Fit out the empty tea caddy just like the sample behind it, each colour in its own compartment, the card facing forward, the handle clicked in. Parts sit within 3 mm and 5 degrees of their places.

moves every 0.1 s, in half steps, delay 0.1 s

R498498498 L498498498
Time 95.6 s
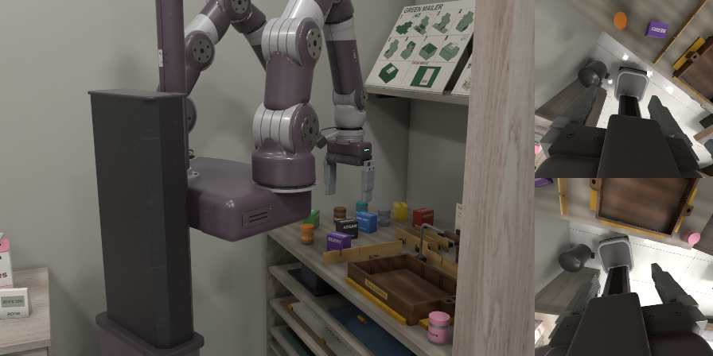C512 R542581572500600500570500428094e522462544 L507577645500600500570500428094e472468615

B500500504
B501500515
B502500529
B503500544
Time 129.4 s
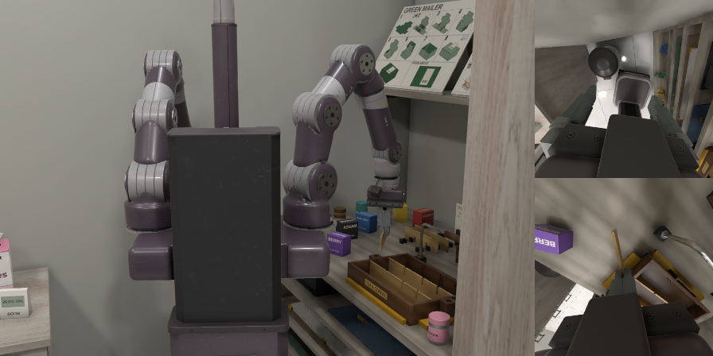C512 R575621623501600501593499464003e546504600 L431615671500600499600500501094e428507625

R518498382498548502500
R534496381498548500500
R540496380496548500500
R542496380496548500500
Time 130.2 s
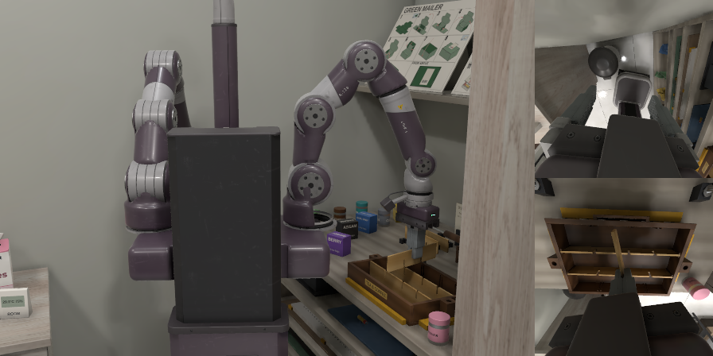C512 R587620572500600501547501412003e552504575 L432615671500600499600500501094e428507625

R519526442498522500500
R510528471498510500500
R503518490498504498500
hold
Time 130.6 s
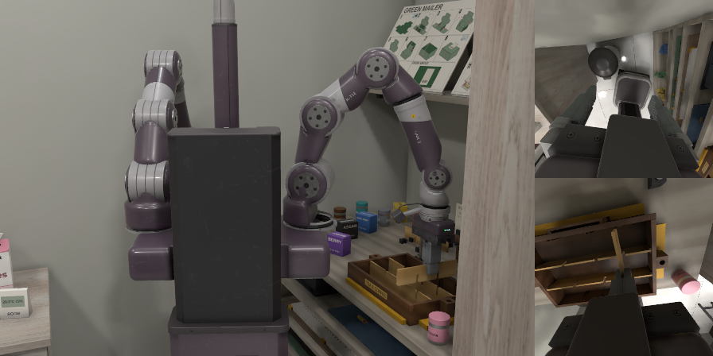C512 R590625562500600500535500406003e557507570 L432615671500600499600500501094e428507625

hold
hold
R498510500
R500520500498500500500
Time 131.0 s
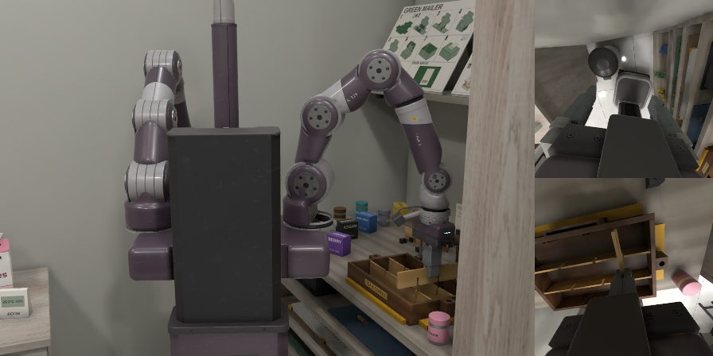C512 R591626561500600500534500406003e558507570 L432615671500600499600500501094e428507625

R500518500
R498510500
R498504498
R499500494
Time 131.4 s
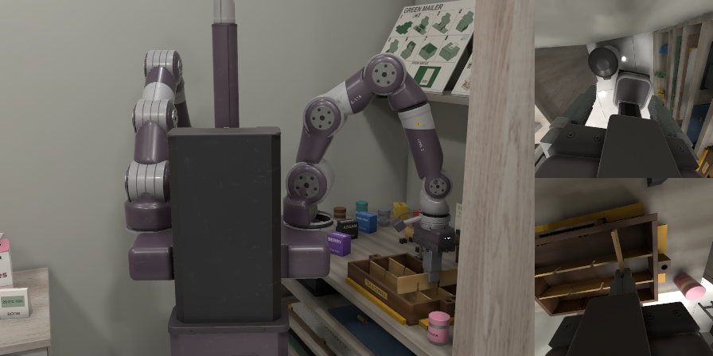C512 R591629561500600499534499406003e560509570 L432615671500600499600500501094e428507625

hold
R500500498
R498500502
R495500506
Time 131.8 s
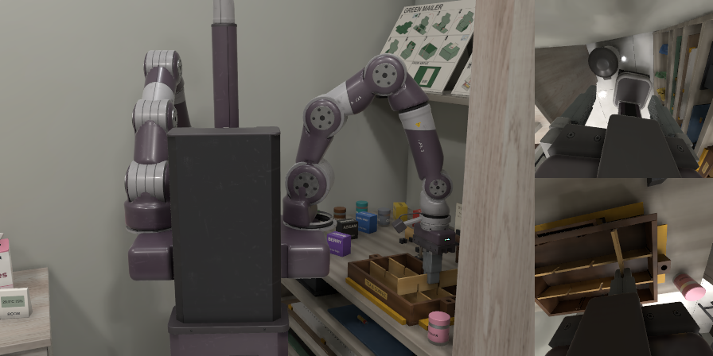C512 R591630561500600499535499406003e561510569 L431615671500600499600500501094e428507625

R495500506
hold
R500500498
R501502492
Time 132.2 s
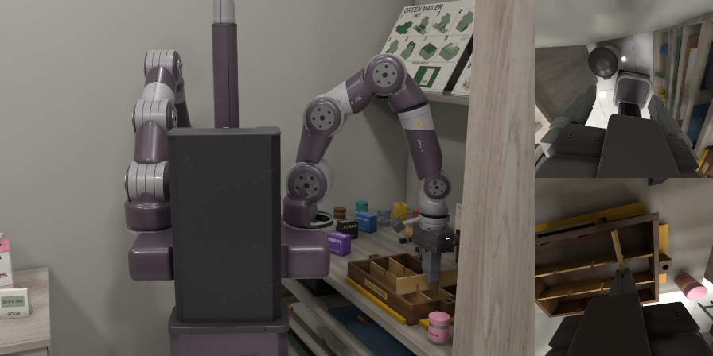C512 R591630562500600499534499406003e561510570 L432615671500600499600500501094e428507625

R499502494
R498502500500500500500
R498502502
R498504500
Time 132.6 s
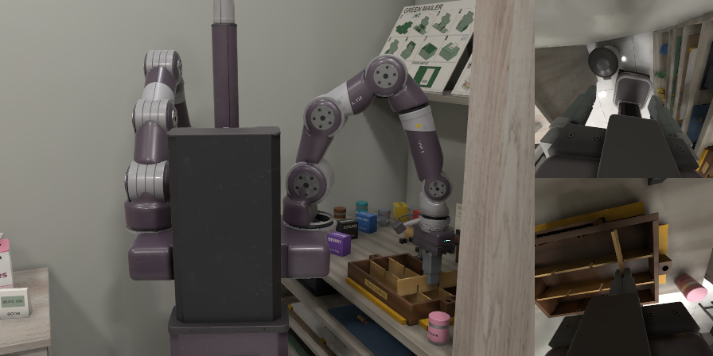C512 R591631561500600499534499406003e561510569 L432615671500600499600500501094e428507625

hold
hold
hold
R498506500
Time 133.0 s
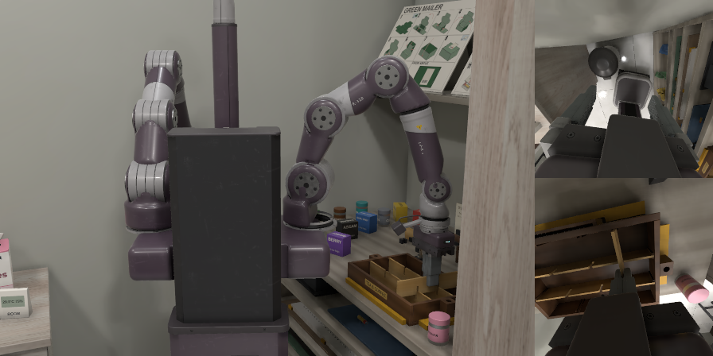C512 R591631561500600499534499406003e562511569 L432615671500600499600500501094e428507625

R498516500
R498526500
R498532500e529522491
R498528500e525520492
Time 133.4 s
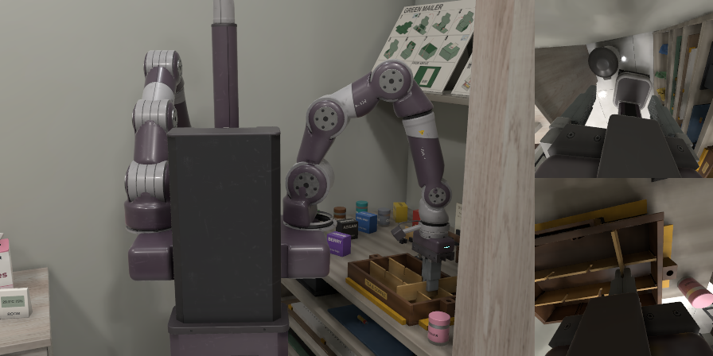C512 R591635561500600499534499406003e564513569 L432615671500600499600500501094e428507625

R500518500e516514495
Re506508497
hold
hold
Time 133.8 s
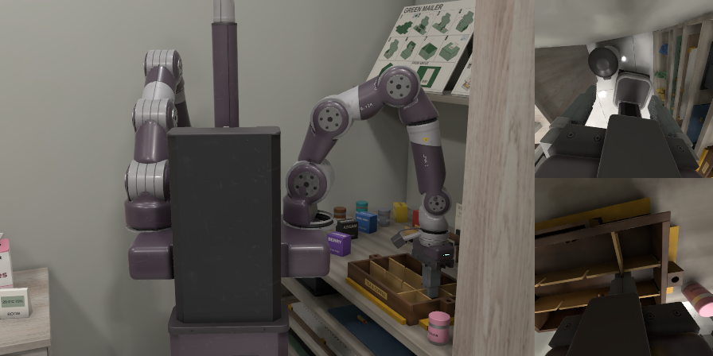C512 R591639561500600499534499406003e568516568 L432615671500600499600500501094e428507625

hold
R498498498500500500511
hold
hold
hold
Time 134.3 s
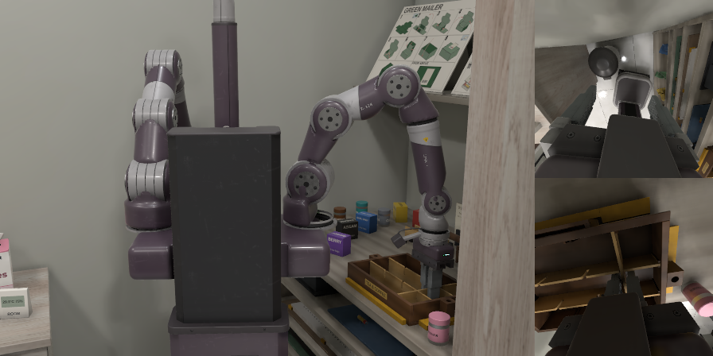C512 R591639561500600499534499406014e568516568 L432615671500600499600500501094e428507625

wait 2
R498480500
R496460504500502500500
R492446521500508500500
R486446545500518500500
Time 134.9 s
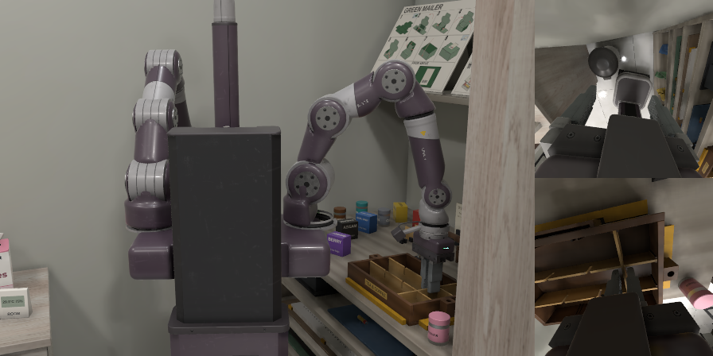C512 R590634562500600499533499406014e565513569 L432615671500600499600500501094e428507625

R479464580500532500500
R471484609500542500516
R469498623502548500500
R469500627502550500500
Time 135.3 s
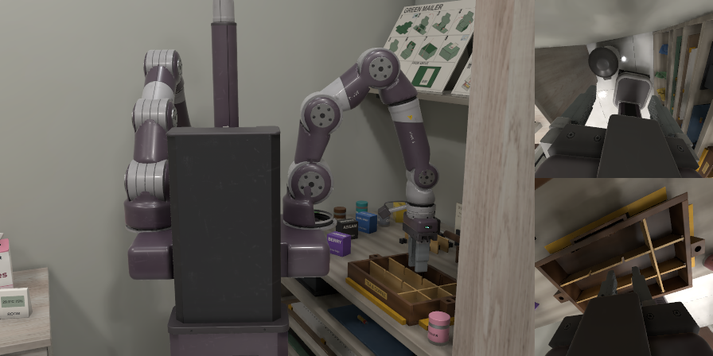C512 R586627583500600498506498400030e557506583 L432615671500600499600500501094e428507625

R467500627502550500500
R467500627502550500500
R475502627504550500500
R487502624504550500500
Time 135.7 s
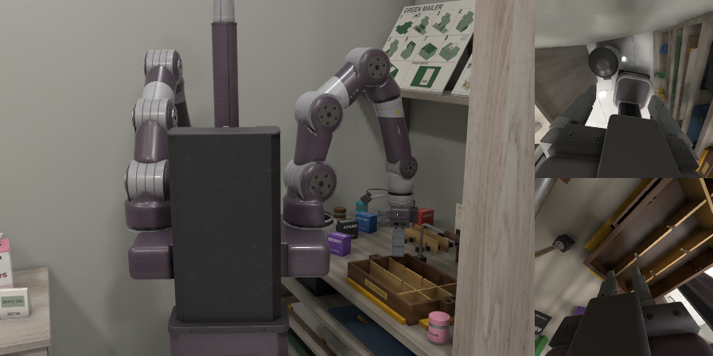C512 R580628610500600498470498405030e554507598 L431615671500600499600500501094e428507625

R518502617504550500500
R550500610504550500500
R571500604504550500500
R581502601504550500500
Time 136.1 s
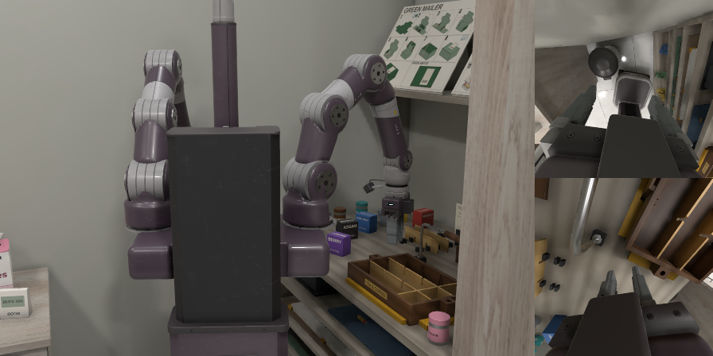C512 R586628631500600499442499418030e556511607 L431615671500600499600500501094e428507625

R585502601502550500500
R587502601502550498500
R587500599502550498500
R583500595502548498500
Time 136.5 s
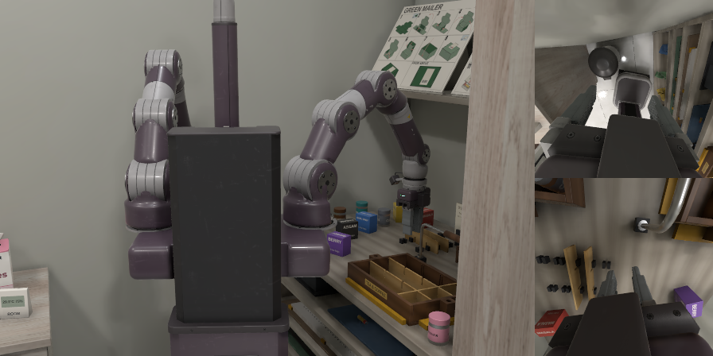C512 R606628654499600499415499447030e567524621 L432615671500600499600500501094e428507625

R565500575502538498500
R543502552502526498500
R522500526504514498500
hold
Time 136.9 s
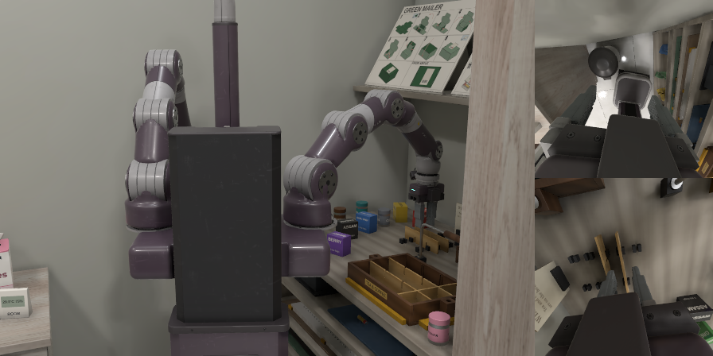C512 R616629666499600499406499465030e571534626 L432615671500600499600500501094e428507625

hold
hold
R497512494
R495526490
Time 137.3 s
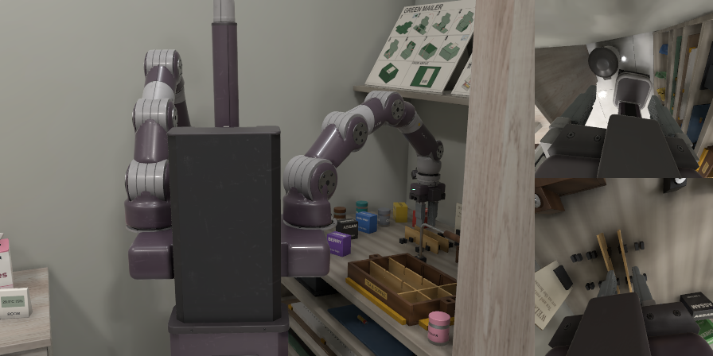C512 R616629666500600500406500466030e572535626 L432615671500600499600500501094e428507625

R495544490
R497552490
R497544494
R498526496500500498500
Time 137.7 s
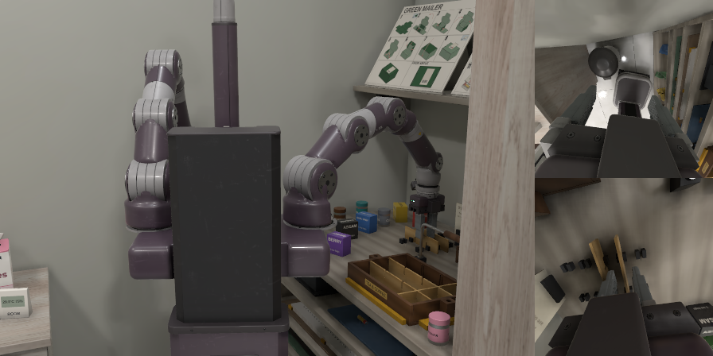C512 R616639664500600500406500466030e574539627 L432615671500600499600500501094e428507625

hold
R498500498
hold
R498498498500498500470
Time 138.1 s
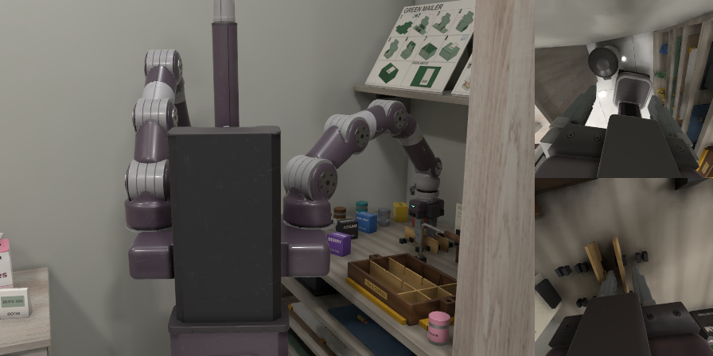C512 R615641664500600500406500466030e574541628 L432615671500600499600500501094e428507625

hold
R498498498500500500500
hold
hold
hold
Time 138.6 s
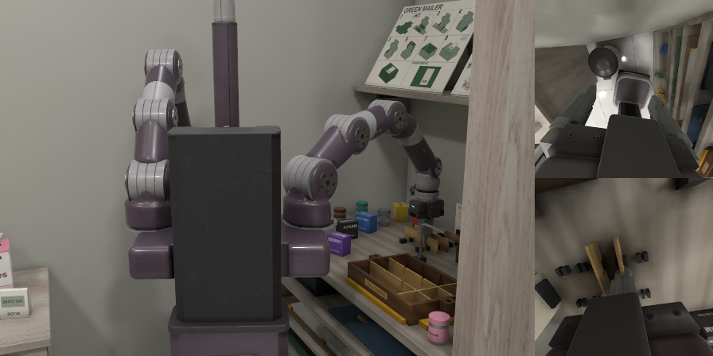C512 R616641664500600500406500465003e574541628 L432615671500600499600500501094e428507625

R498488498
R498474498
R498444498
R498420496
R495404488500496500500
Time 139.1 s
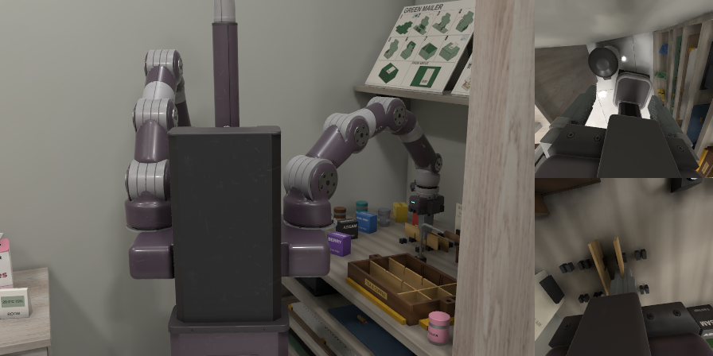C512 R616636664500600500406500465003e573537627 L432615671500600499600500501094e428507625

R490404473500488500500
R481414443500472502500
R473430416498458502500
R465440395498450502500
